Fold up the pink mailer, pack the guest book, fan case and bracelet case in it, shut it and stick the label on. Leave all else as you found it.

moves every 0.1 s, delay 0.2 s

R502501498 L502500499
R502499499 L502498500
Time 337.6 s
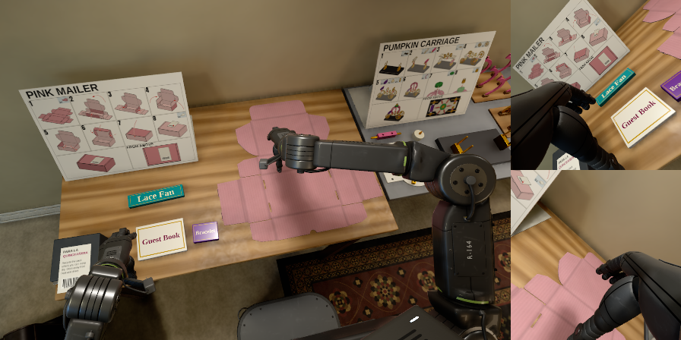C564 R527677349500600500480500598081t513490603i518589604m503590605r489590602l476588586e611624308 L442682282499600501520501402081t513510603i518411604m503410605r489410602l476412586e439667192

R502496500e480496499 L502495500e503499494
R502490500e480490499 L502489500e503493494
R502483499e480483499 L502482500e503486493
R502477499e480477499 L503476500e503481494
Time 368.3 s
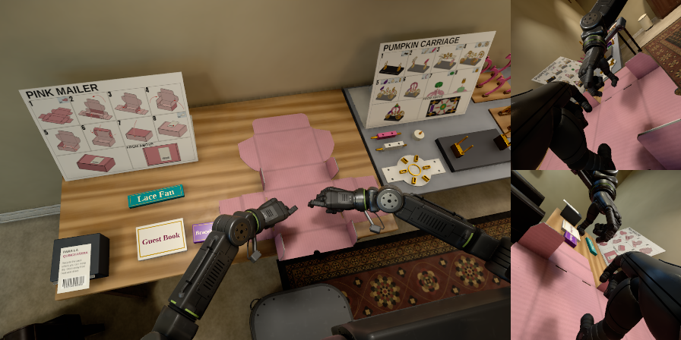C564 R561712322460592504409460508031t513509591i513569591m505537563r492534556l482533550e663666275 L532704312529594517417534457031t513491591i513431591m506463563r491467555l482467550e473659230

R485536517500489496500 L455513520495517511500
R493537508 L450520521497511510500
R499529503 L446527520498506509500
R501518500 L444532520498502508500
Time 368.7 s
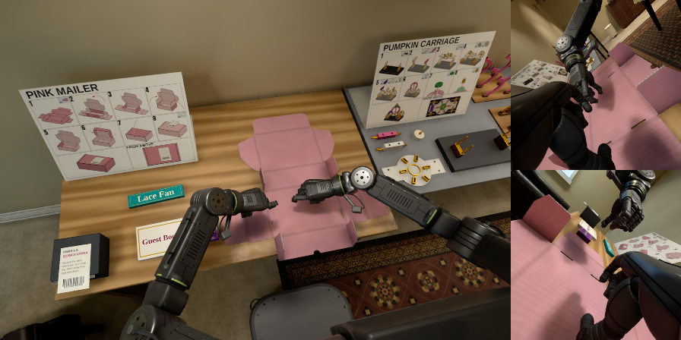C564 R553722330465594496407465491031t513509591i513569591m505537563r492534556l482533550e645667287 L517707318521598506406522474031t513491591i513431591m506463563r491467555l482467550e471655241

L448533518498501507500
L454531517499501506500
L466523512499501505500
L480514507
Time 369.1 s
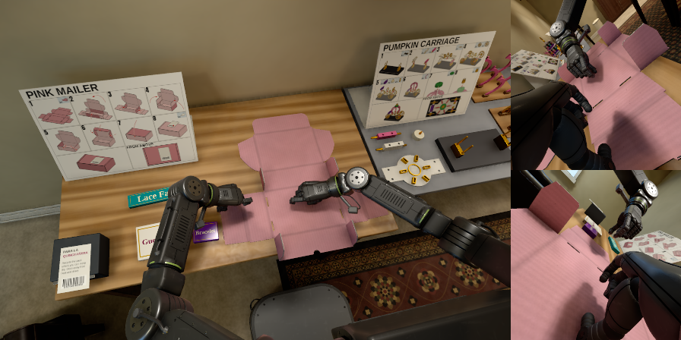C564 R552726330466594496407466490030t513511591i513569591m505537563r492534556l482533550e640668288 L499716323514599503404514478031t513491591i513431591m506463563r491467555l482467550e473654249

Rt500498500
hold
Rt499497500 L501501499
Rt499497501
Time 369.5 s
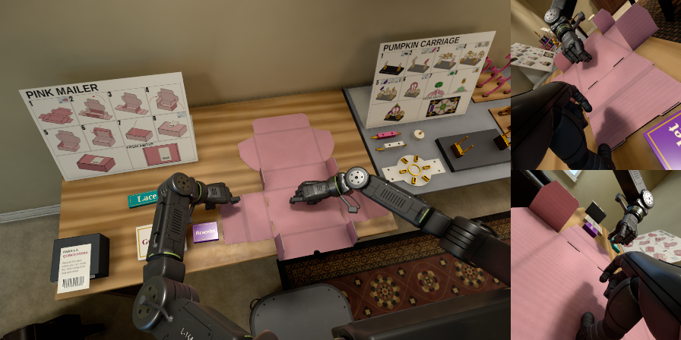C564 R552727330467594497406467490029t513511590i513569591m505537563r492534556l482533550e640667288 L492721326511599502403512478031t513491591i513431591m506463563r491467555l482467550e475654255

L502504499
L503514501500500501500
Rt499496500 L504523501
L504525501
L505521500500500501500
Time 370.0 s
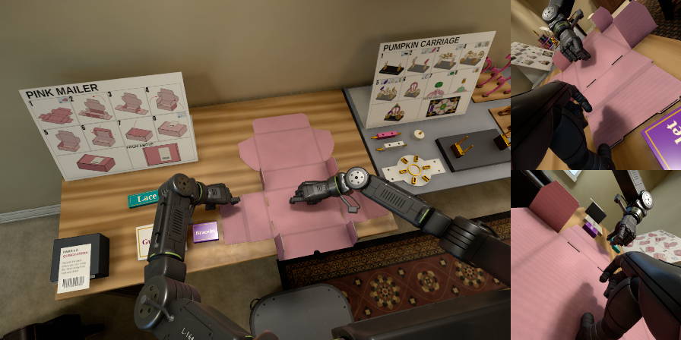C564 R552726330467594497406467490030t513510591i513569591m505537563r492534556l482533550e640667288 L492723326510599502403511478031t513491591i513431591m506463563r491467555l482467550e475654255

L507513501
L508506501
L510502501
Rt499496500 L510501501500500499500
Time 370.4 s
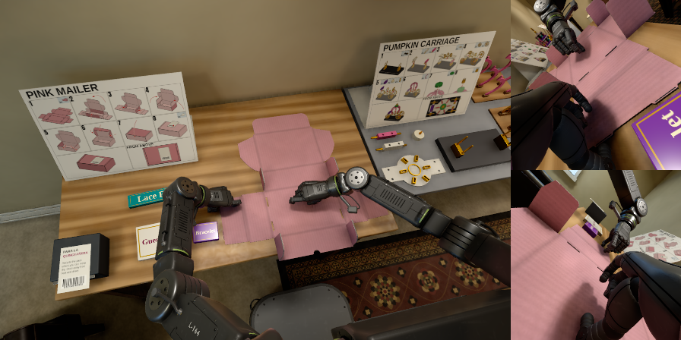C564 R552726330467594497406467490030t513510591i513569591m505537563r492534556l482533550e640667288 L493729326510599502403510478031t513491591i513431591m506463563r491467555l482467550e479657258

L507498500501500492500
L504495499503500485500
Rt499496500 L502491498504500479500e504496512
L502487498504500478500e502492514
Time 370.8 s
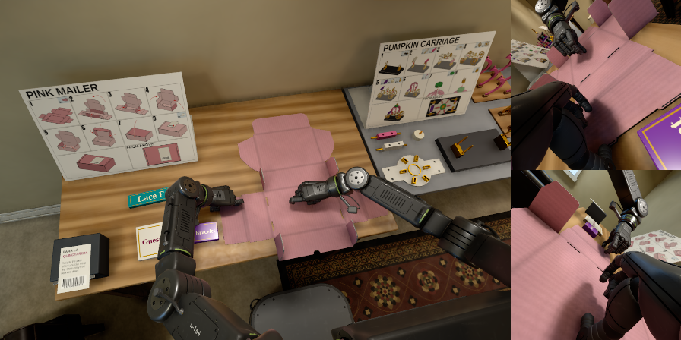C564 R552726330467594497406467490030t513510591i513569591m505537563r492534556l482533550e640667288 L494729327511599503403512478032t513491591i513431591m506463563r491467555l482467550e480657258

Rt499496500 L504480499504500482500e495490509
L506476499503500487500t500498499e490490503
L509473500502500490500t500497499e487490498
L512473501502500492500t500496499e487490497
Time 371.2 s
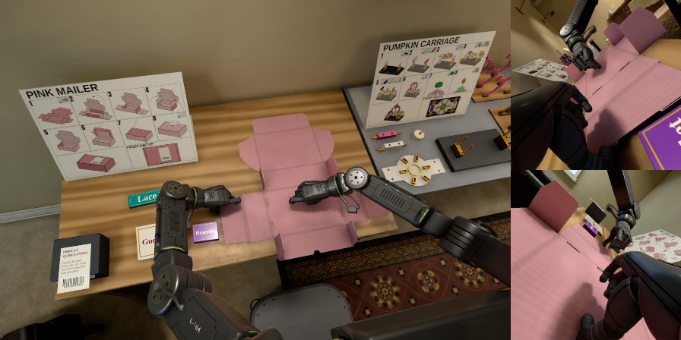C564 R552726330467594497406467490031t513509591i513569591m505537563r492534556l482533550e640667288 L495725327534594508409535479034t513493592i513431591m506463563r491467555l482467550e480656261

L516475501501500492500e489491498
L519477502501500492500t500495499e491493498
L522480502501500492500e495496499
L525482503501501491500t500496499e500500500
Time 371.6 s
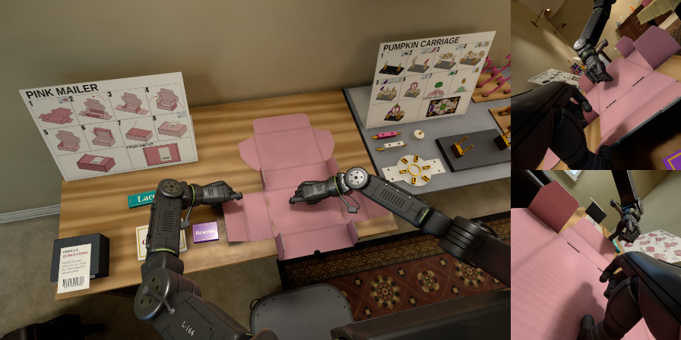C564 R552726330467594497406467490032t512509591i513569591m505537563r492534556l482533550e640667288 L497716327542590510412543480033t513492591i513431591m506463563r491467555l482467550e476653258

L528486503501501491500e503503500
L529491503501501492500e505505501
Rt500498499 L529497503500500496500
L527504503500500500500t500502500
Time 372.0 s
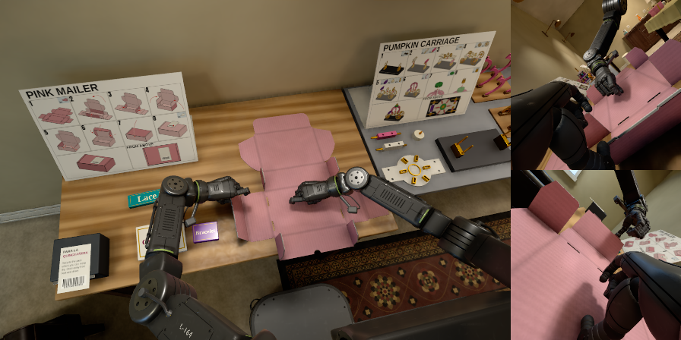C564 R552726330467594497406467490032t512509591i513569591m505537563r492534556l482533550e640667288 L504710329549586512416550481028t513488590i513431591m506463563r491467555l482467550e474652257

Rt501498499 L520510502499500503500t500503501
L512515501499500505500t500505501
L502521500498500509500t500509501
L498522500498500511500
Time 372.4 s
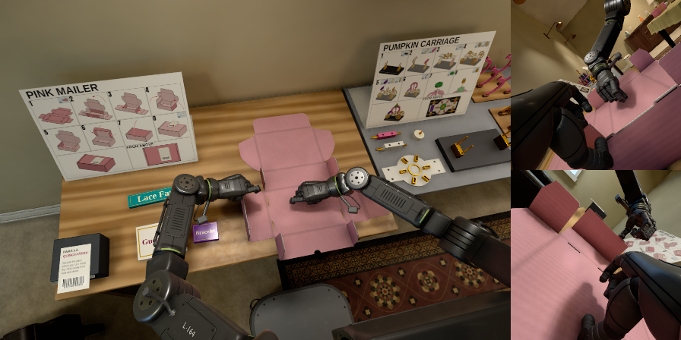C564 R552726330467594497406467490031t512509591i513569591m505537563r492534556l482533550e640667288 L511710330549587512416550481024t513484590i513431591m506463563r491467555l482467550e475653257

L498524499497500514500t500503500
L503520499497500513500
L510503500
L516483502499500505500
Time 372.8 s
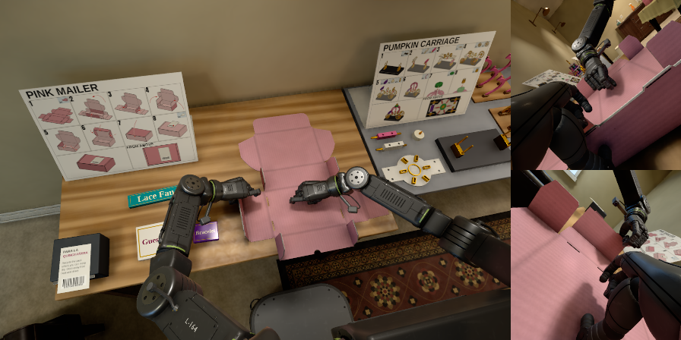C564 R552726330467594497406467490031t513509591i513569591m505537563r492534556l482533550e640668288 L510716330540591510411541480033t512492591i513431591m506463563r491467555l482467550e476654258

L520469503
L524464503t501499499
L527466504
Rt501497500 L531469504t501498499
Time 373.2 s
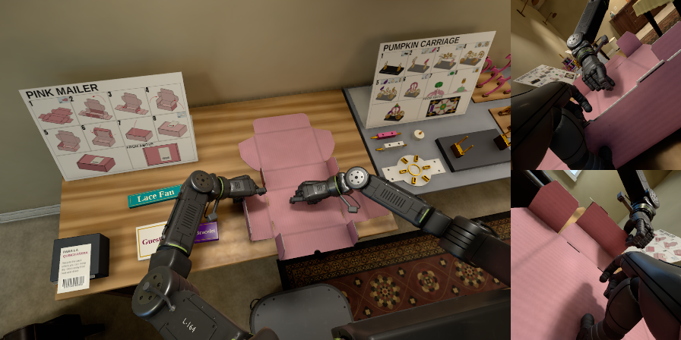C564 R552726330467594497406467490031t513509591i513569591m505537563r492534556l482533550e640667288 L513714330533594508408534479034t512493591i513431591m506463563r491467555l482467550e475652258

L532475504t500498499
L530481504
L522489503
L509495501
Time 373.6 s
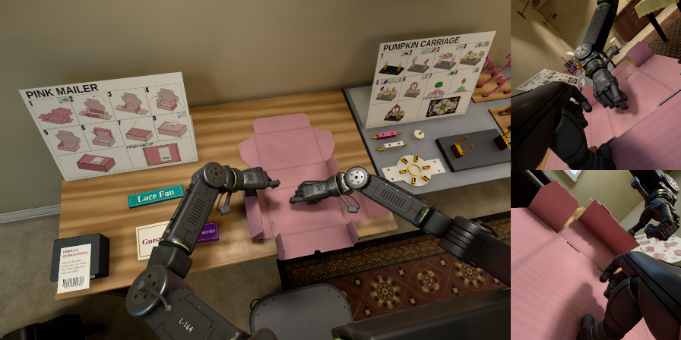C564 R552726330467594497406467490031t513509591i513569591m505537563r492534556l482533550e640667288 L523703332533594508408534479032t513491591i513431591m506463563r491467555l482467550e473650259

L490498498
L477497496t500501500
L472493495
L473486495
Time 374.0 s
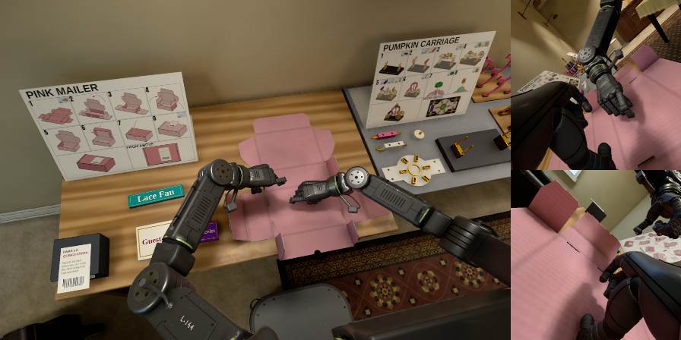C564 R552726330467594497406467490031t513509591i513569591m505537563r492534556l482533550e640667288 L525701333533594508408534479031t513490591i513431591m506463563r491467555l482467550e473650260

L475476495
R504501499t501498500 L484472497499500501500
R510481501500500500500 L511484501496501501500
R516460502500501499500 L540501506493501500500e511503515
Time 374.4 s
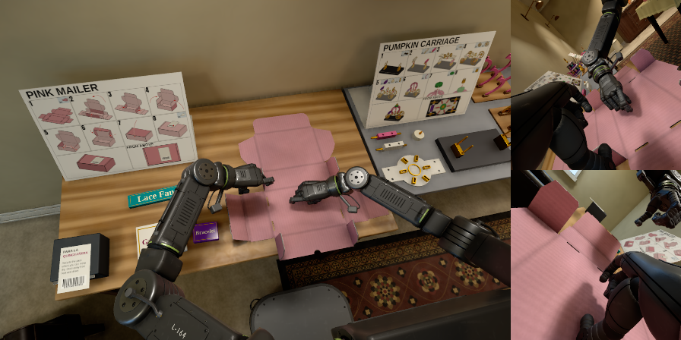C564 R552726330467594497406467490031t513509591i513569591m505537563r492534556l482533550e640667288 L517697331533594508408534479032t513491591i513431591m506463563r491467555l482467550e469647256

R522444503500501498500t500500499 L562514509491501500500e524511525
R528444502500501498500t499502499 L571519510490501500500e532514528
R534455501500500497500t499502500 L573521510490501500500e537515529
R541469501500499497500 L570522510491500500500e539514527
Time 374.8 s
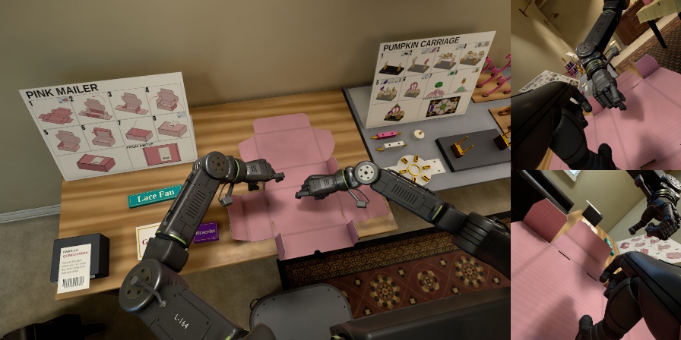C564 R557715332469595497405469490032t513508591i513569591m505537563r492534556l482533550e647665289 L526695333533594501408532477032t513491591i513431591m506463563r491467555l482467550e471647260

R552484500499499496500 L562524509492500500500e537513523
R562495499500498496500 L550528507493500500500e534512517
R570503499500498495500 L535536504e531513510
R574508500500498495500 L522546502e529514504
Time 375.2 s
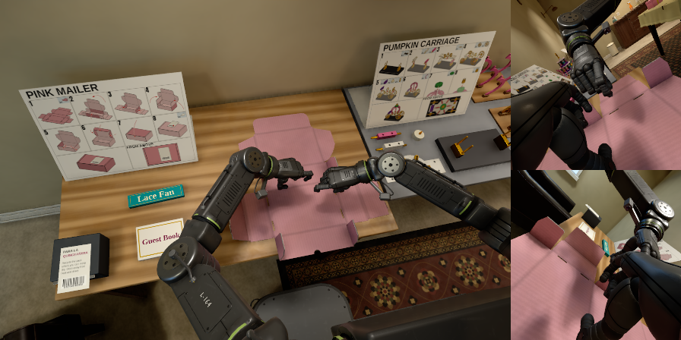C564 R567705332472596498405472490031t512509591i513569591m505537563r492534556l482533550e660659290 L545701336534594492408531475032t513491591i513431591m506463563r491467555l482467550e484651271

R574515502500498494500 L511556500
R571523505500498493500 L504559500
R567532509500498492500 L502553499
R563538511500498492500 L501542499
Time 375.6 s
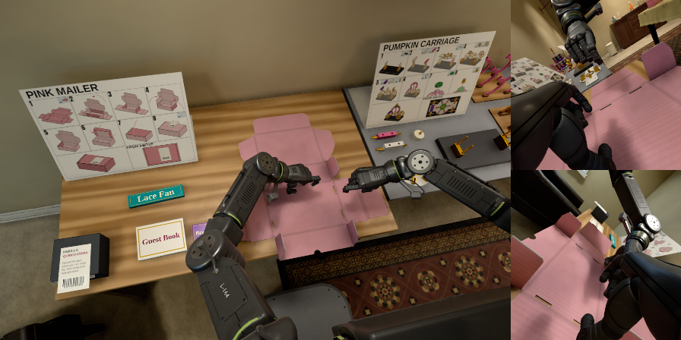C564 R592707333478598498403478487031t512509591i513569591m505537563r492534556l482533550e672654286 L554716338534593488408530474032t513491591i513431591m506463563r491467555l482467550e496656276

R556538511501498492500 L501526498
R547533509501499493500
R531523507 L501511497t498501500
hold
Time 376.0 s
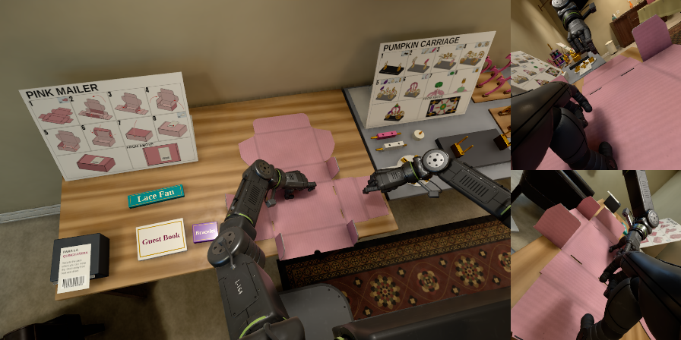C564 R612717337486599498402486485031t512509591i513569591m505537563r492534556l482533550e675652284 L554727338534593489408530474030t515489590i513431591m506463563r491467555l482467550e507658278

R506507504 Lt498503501
Lt497504501
Lt496504501
Lt495505501
